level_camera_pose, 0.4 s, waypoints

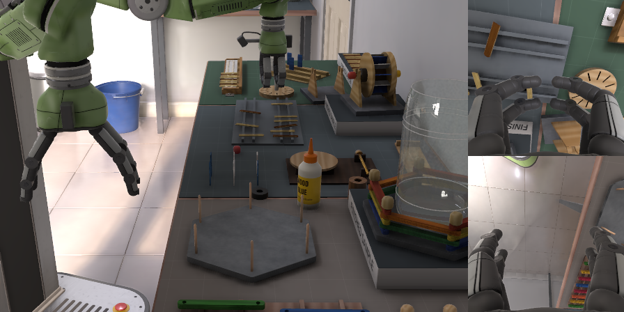R -222 374 793, 0 100 0, 99 0 11, 126, tips 18 -74 147, 18 74 147, -18 74 147, -18 -74 147. L 94 451 1544, -1 100 0, -7 0 100, 13, tips 18 15 131, 18 -14 130, -18 -15 130, -18 14 131. Base. Camera 503, 0 39 92, 100 1 0
R444593448500600500599500511126t500500500i500500500m500500500r500500500 L524613636499600500493500600013t500500500i500500500m500500500r500500500 B500500500

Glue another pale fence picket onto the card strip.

L531622629500600500493500600013
